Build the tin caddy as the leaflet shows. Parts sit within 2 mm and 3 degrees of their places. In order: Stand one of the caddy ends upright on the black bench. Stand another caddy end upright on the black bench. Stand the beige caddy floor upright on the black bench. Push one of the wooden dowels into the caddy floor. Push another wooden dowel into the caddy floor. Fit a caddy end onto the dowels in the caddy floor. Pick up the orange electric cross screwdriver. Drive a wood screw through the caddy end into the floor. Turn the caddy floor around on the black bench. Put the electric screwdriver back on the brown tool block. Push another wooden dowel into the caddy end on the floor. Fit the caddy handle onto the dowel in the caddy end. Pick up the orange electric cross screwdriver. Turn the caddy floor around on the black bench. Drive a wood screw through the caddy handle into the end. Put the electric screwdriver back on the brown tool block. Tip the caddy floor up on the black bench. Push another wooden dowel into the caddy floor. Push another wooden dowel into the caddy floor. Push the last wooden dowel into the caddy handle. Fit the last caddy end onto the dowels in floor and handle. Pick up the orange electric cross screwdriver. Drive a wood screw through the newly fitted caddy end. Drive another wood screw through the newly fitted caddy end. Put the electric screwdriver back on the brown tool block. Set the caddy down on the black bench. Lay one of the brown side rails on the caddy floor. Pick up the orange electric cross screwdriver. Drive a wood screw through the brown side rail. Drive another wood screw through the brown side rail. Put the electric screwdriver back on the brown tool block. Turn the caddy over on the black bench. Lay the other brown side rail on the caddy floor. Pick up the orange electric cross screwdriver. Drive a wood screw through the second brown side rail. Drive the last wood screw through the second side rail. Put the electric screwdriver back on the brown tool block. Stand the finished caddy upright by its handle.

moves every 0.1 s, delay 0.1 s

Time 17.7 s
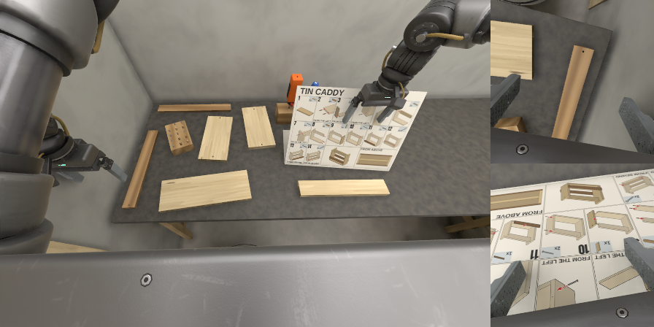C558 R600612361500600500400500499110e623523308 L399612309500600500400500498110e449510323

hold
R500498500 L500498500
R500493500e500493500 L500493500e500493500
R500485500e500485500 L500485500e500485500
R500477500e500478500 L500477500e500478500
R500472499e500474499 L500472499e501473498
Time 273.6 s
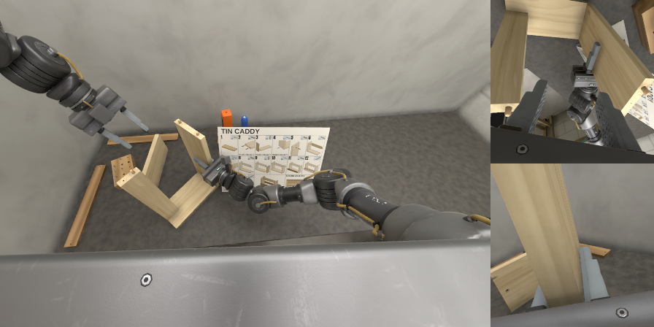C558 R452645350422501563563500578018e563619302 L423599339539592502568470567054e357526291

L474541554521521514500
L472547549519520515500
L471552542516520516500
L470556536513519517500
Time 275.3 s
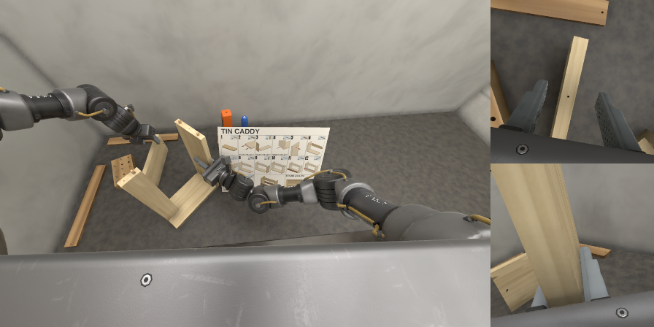C558 R453645350422501563563500578018e563619302 L397655376501595531600500499054e371554310

L498525498
L499534499
L500540498500501501500
L500538499
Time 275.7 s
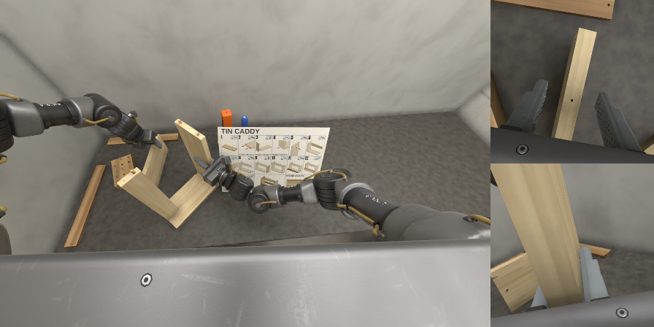C558 R453645350422501563563500578018e563619302 L396666375501595530600500499054e374562311

L501529500
L500518500
L500508500
L500503500
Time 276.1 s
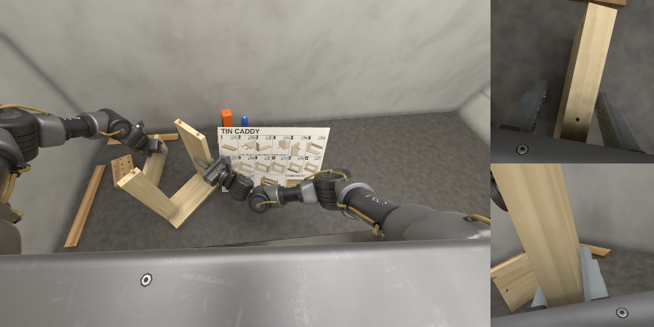C558 R453645350422501563563500578018e563619302 L396676375500595531600501498054e377568312

hold
hold
L500500500500500500460
L500500500500500500460
L499500500500500500460
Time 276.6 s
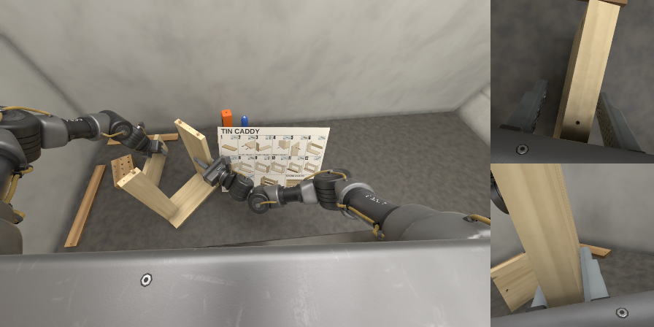C558 R453645350422501563563500578018e563619302 L396677375500595531600501498053e377569312

L499500500500500500460
L500500500500500500462
hold
hold
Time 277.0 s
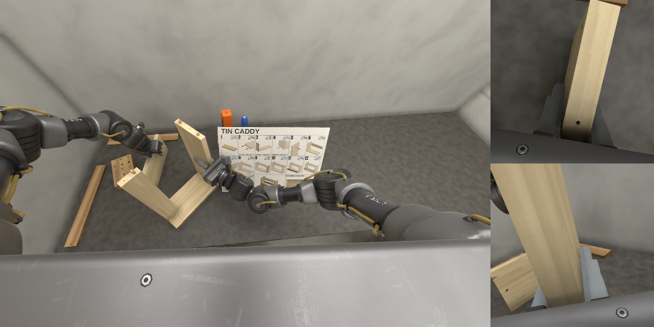C558 R453645350422501563563500578018e563619302 L396677375500595531600501498018e377569312

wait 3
L500494500
L500486500500500499500
L501472500499501497500
L503460499498502494500
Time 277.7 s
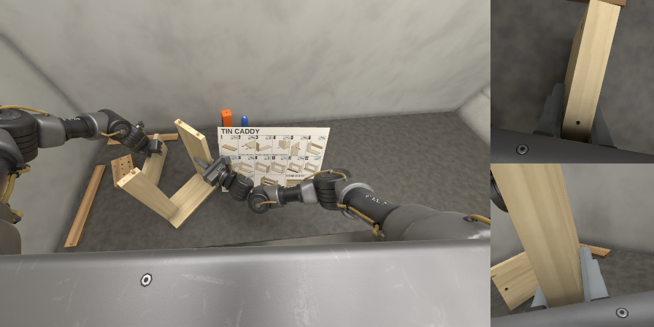C558 R453645350422501563563500578018e563619302 L396673375501595531600500498018e374565311

L506447496496503489500e482465492
L509439494494505484500
L514435491493507482500
L518435488493507481500
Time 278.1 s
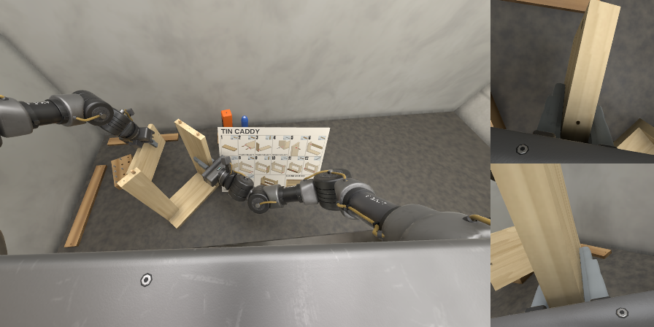C558 R453645350422501563563500578018e563619302 L400649373521595524598480492018e366552306

L522435486493507480500
L525436483492507480500
L527437481492507480500
L529437480492507479500
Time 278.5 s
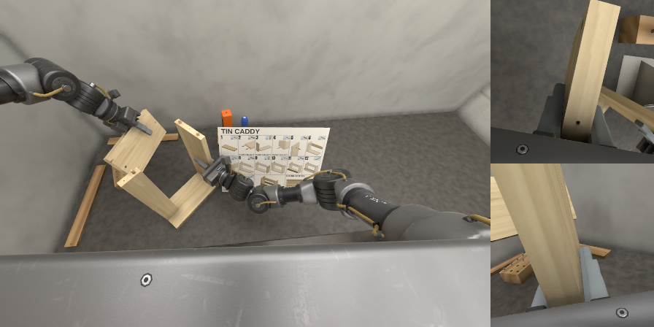C558 R452645350422500563563500578018e563619302 L408627367544589513590458487018e361542300

L530437479493507479500
L531437478493508479500e493486490
L532438476492508478500e495487491
L534439475491508477500
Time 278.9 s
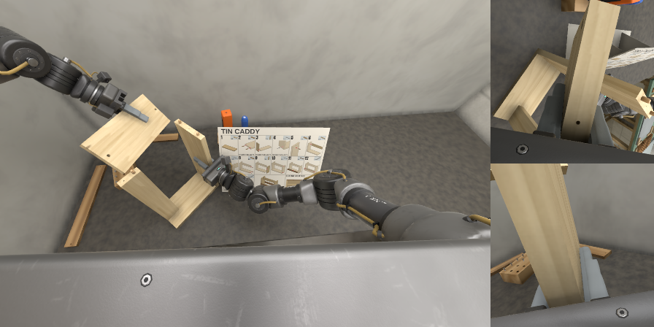C558 R452645350422500563563500578018e563619302 L419603359567574499573433485018e358537296

L537445472490509474500
L541452469490510471500
L545465465489511468500
L545478463489512467500
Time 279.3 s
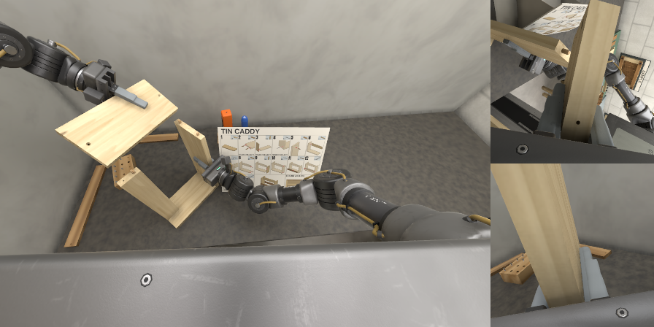C558 R452645350422500563563500578018e563619302 L434582347588545482543411488018e355543293

L536503469490511470500
L525526478491508475500
L514540487493505483500
L507540494496503490500
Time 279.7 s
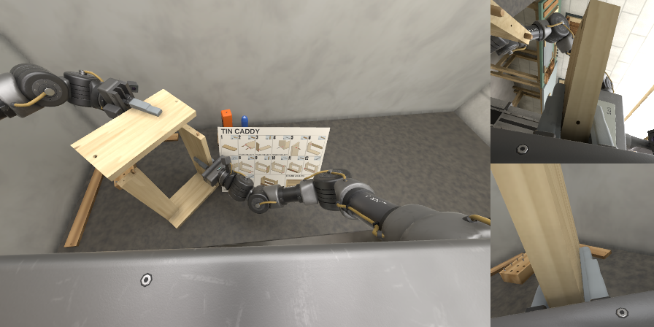C558 R453645350422500563563500578018e563619302 L447586336594507466506400498018e357564293

L502531497
L501520499
L500509500499500501500
hold
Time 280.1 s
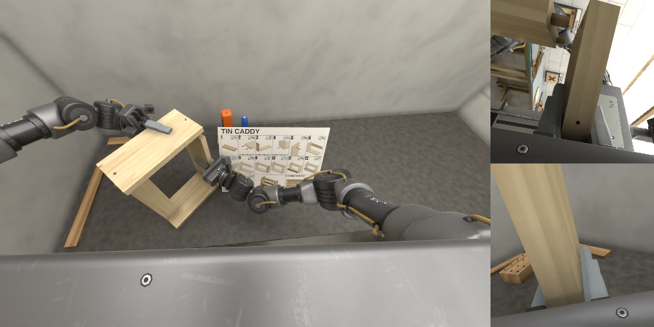C558 R453645350422500563563500578018e563619302 L448597335593500464500400499018e359568295

hold
hold
L500501499499500499500
L500502499
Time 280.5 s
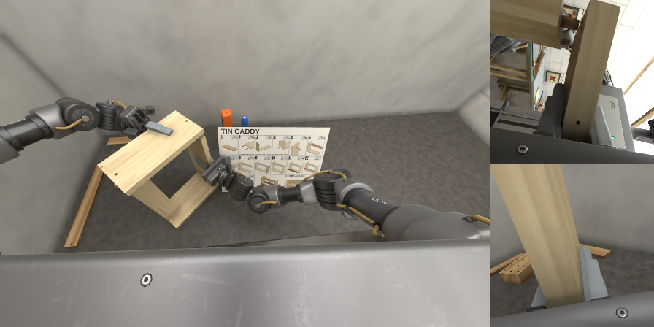C558 R453645350422500563563500578018e563619302 L448597335593500464500400500018e359568295

L499504500
L499504500
L500505500
L500504500
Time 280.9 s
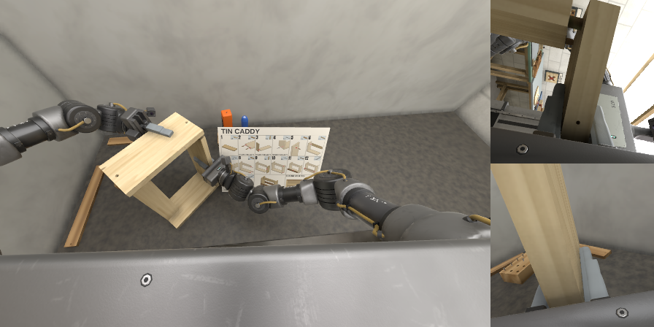C558 R452645350422500563563500578018e563619302 L448599335593500464500400500018e359569295

hold
hold
L500506500
L500509500
L500513500
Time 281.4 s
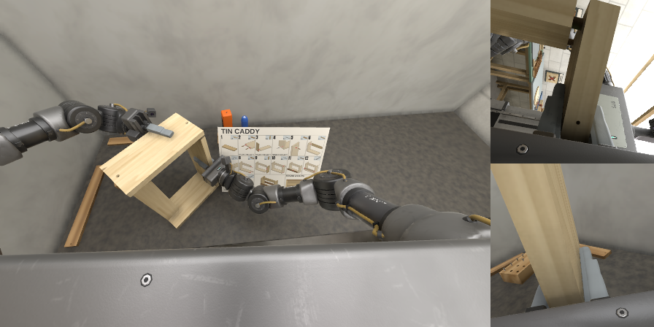C558 R452645351422500563563500578018e563619303 L448599335593500464500400500018e360569295

L500517500
L500519500
L500520500
hold
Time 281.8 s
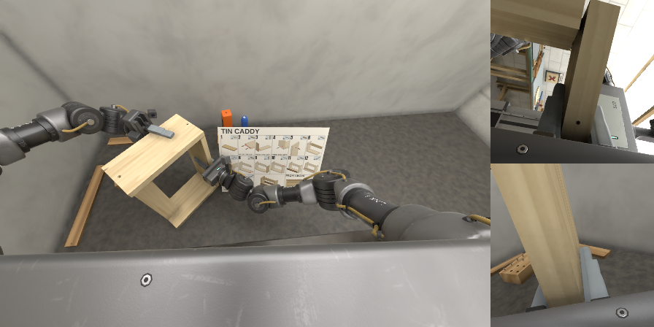C558 R452645351422500563563500578018e562619303 L447601336593500464499400500018e360570297

L500519500
hold
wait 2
Le502500501
Le501496503
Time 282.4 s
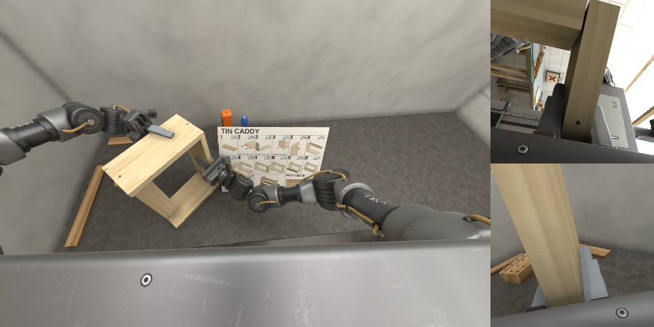C558 R452645351422500563563500578018e562619303 L447601336593500464499400500018e360569297

Le502495505
hold
Le504498506
hold
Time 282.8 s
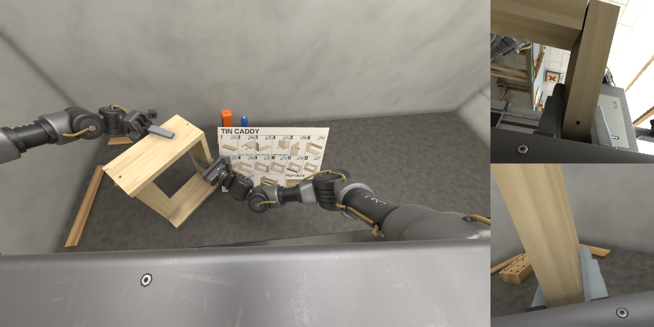C558 R452645351422500563563500578018e562619303 L447601336593500464499400500018e360566298

Le505498507
R500500503 L499501503499500500500e500503499
Le500500500
hold
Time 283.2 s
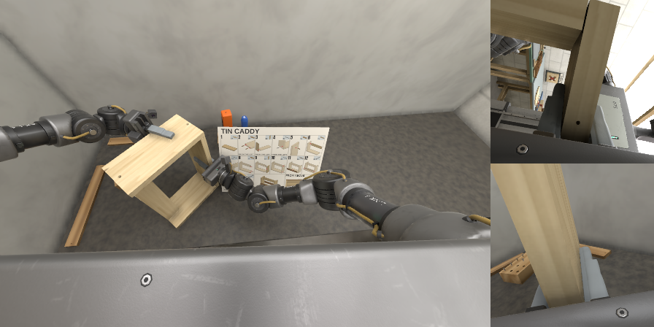C558 R452645351422501563563501578018e563619303 L447601336593499464500400500018e360564297

R500501502
hold
L500497501
L500488501
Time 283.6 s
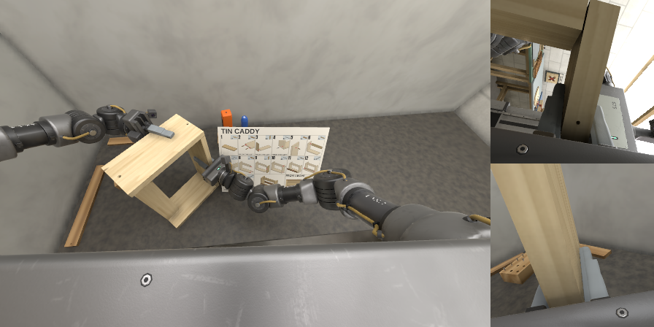C558 R452645351422501563563501578018e563619303 L447601336593500464500400500018e360564298

L500484501500500500524
hold
R504506498499501500500 L501489497501501498500
L500495498
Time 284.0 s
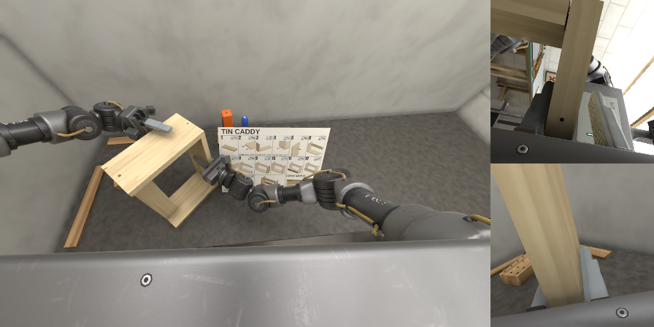C558 R452645351422500563563501578018e563619302 L448597335593500464500400500043e359562297

L494496502
L483497506
L467497512
L450497518500499500500
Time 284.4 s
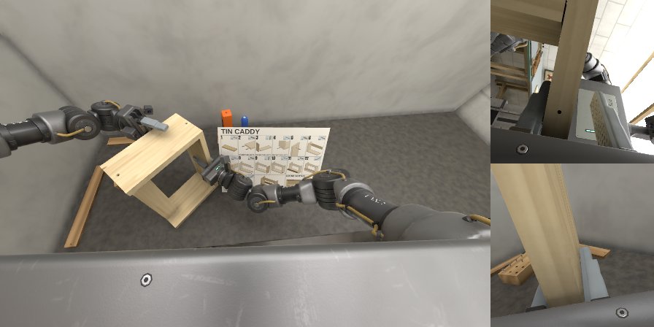C558 R451644351423502564564501577018e562619302 L442597337593499463499400501043e359563296

R504502498 L442498525495496503525
L443500531488490507500
R506502498 L459505538479485511500
R503498500 L486514544473483512500
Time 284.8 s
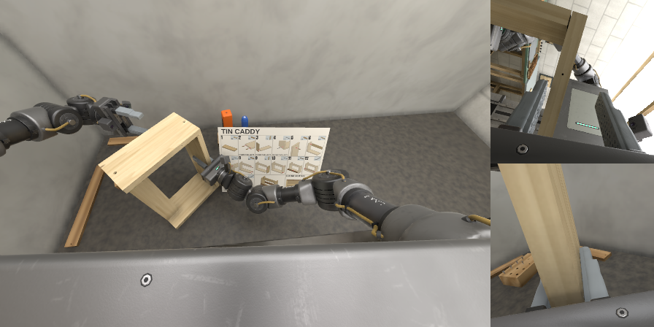C558 R452644351422498563563500578018e562620302 L422598350597501474505401516068e358564295

R501489501 L510520550470481513500
R500478499497499500500 L528523550469480514500
R497470489499494503500 L539523545469479514500
R494472477499489505500 L544522540469479514500
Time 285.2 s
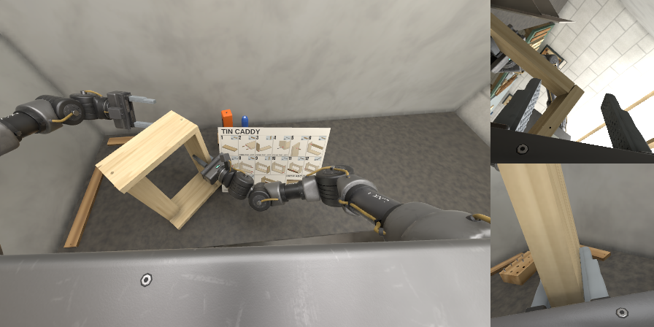C558 R452638349421502561561499579018e566616305 L431606368599513497512418556068e363567299

R492486471498488504500 L544523538469479514500
R493504476498490504500 L544525538469479514500
R495516486498494503500 L544528537469479513500
R498516494 L544530535469479514500
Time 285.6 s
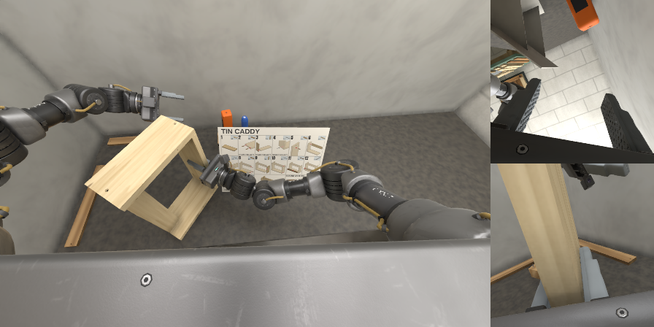C558 R449639340413499549549499587018e567616306 L448615383593534515504451587068e373568309

R500508499 L544532530469479514500
L545534525469479514500
L540532518473482512500
L530527512479486510500
